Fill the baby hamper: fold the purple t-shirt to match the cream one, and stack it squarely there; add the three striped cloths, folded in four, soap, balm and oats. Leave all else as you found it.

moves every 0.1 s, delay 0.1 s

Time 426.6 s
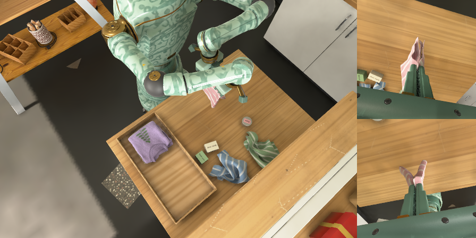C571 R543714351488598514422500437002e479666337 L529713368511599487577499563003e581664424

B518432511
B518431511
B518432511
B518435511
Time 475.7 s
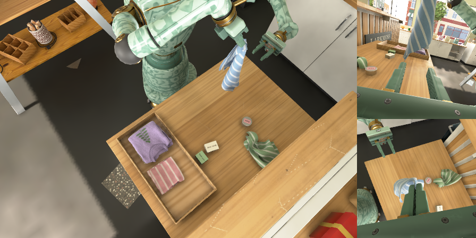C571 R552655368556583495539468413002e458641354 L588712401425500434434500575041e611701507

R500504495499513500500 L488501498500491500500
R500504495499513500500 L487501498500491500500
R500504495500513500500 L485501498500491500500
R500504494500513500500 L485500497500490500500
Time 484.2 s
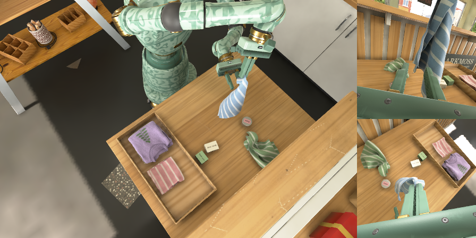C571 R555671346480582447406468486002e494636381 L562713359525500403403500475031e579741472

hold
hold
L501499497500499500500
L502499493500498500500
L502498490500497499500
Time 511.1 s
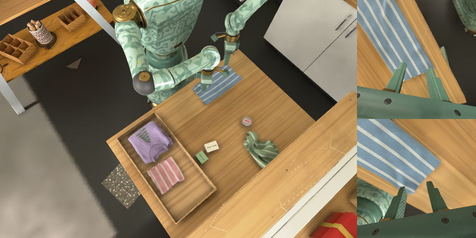C571 R529741375497600494493494400039e465680346 L558742413498596471514529595040e607654472

R514498494506516499500 L492499496502514494500
R513499495507515499500 L492499495502514494500
R513499497506515499500 L492499495502514494500e487488483
R513499498505515499500 L491499494502514495500
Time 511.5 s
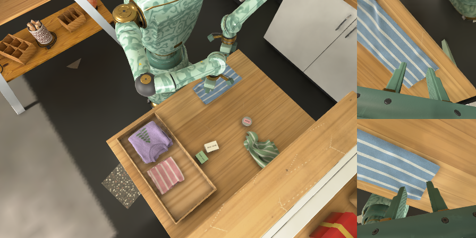C571 R535741373498600505470504405039e467684346 L555741411501597474536524590040e603650465

R515501501504516501500 L489501492503514495500
R517503505502516503500 L487503489504514494500
R520508508501516505500 L486507487504514494500
R523510510500516505500 L484509485504514495500
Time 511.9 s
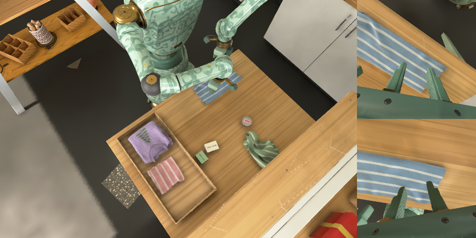C571 R542742374497599510448507415039e472687348 L550742407504598479556515581040e596647456

R525511512500516505500 L484510484504514495500
R524511513500516505503 L485509484504514494503
R520510511500516504500 L487508487505513494500
R515507508500514504500 L490506490504512495500
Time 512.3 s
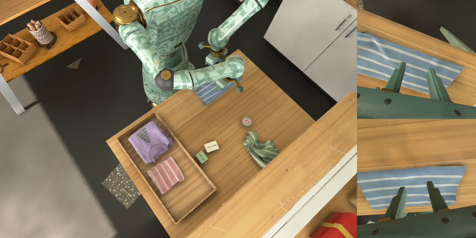C571 R552747379491599512429502430042e484690355 L543747400508598484573505569043e587648443

R508503505500509502500 L495503494502508497500
hold
R500500501
R499500500500500500500
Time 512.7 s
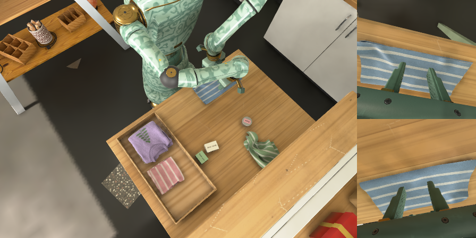C571 R555748380490599513422500438042e489691359 L541748398511599486579500562043e582649438

hold
hold
L499499501
hold
hold
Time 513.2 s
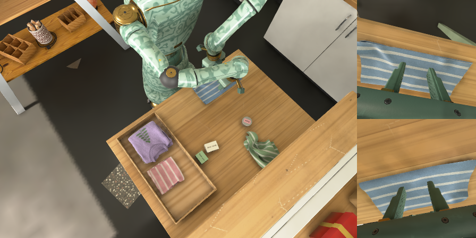C571 R555749380489599513421500438042e489691359 L541748398511598486579500562043e582649439

R500503501 L500503500
R501508501 L499507500
R501512501 L499510500
R501513501 L499511500
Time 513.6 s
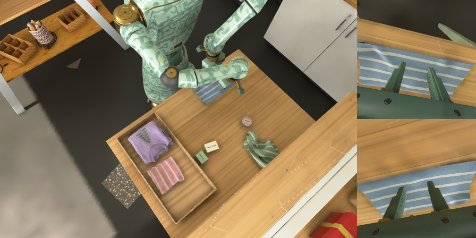C571 R555751380489599513421500438042e489692360 L541750398511598486579500562043e582650438

R500511501 L499510500
R500509501 L499508500
R500505500 L499504500
hold
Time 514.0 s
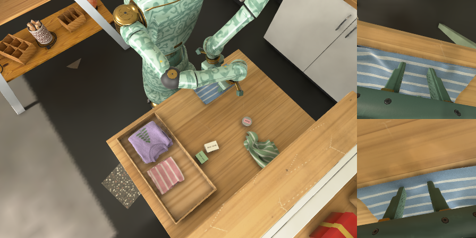C571 R555756381489599513421500438042e490695360 L541754398511599486579500562043e581653436

hold
L500500501
R500501500 L500502501
R500503501 L499503501
R499504501501500500500 L499504500500500499500
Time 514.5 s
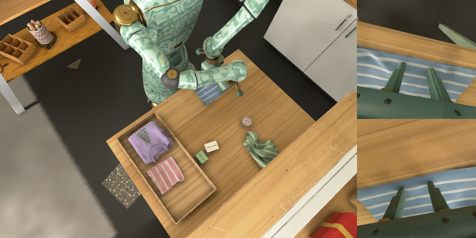C571 R555756380489599513421500438042e490696361 L541755398511598486579500562043e581653436

R499505500 L500505500
R499505500 L500505501
R499504501 L499504501
R500500500 L500499500500500500497
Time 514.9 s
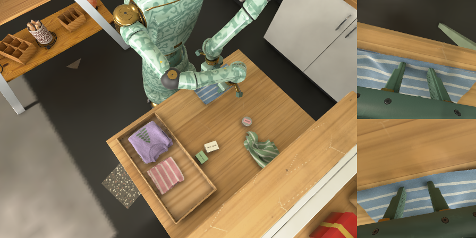C571 R555758381490598514421501438042e489697361 L540757398511598486579500562043e580654435

R500499500 L500499501500500500490
L500500501500500500504
L500500501500500500509
hold
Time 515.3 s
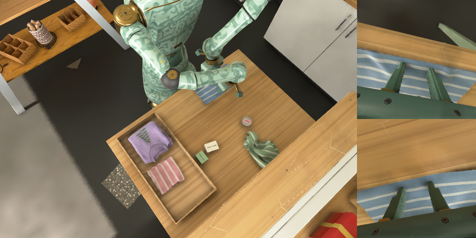C571 R555758380489598514421500438042e490697361 L540757398511598486579500562042e581654435

hold
R499500501
R499501501 L499501500
R499502501
R499503501 L500501500501501500500
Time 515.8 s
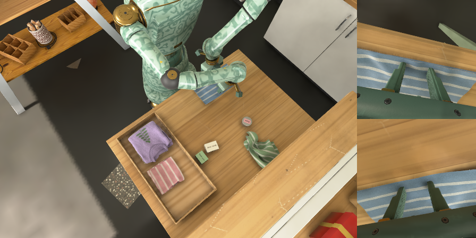C571 R555758381490598514421501438042e489697361 L540757398511598486579500562041e581654435

R499503501499500500500 L500502500
hold
R500503500500501501493 L500502500500500500494
hold
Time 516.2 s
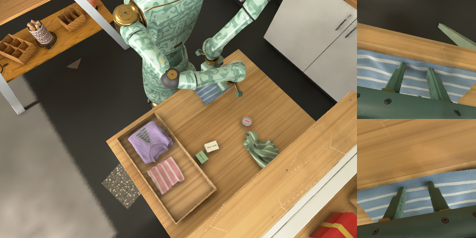C571 R555758381490599513421500438039e489697361 L540757398511598487579500561041e581655435

hold
L500502501500500500497
R499502500
hold
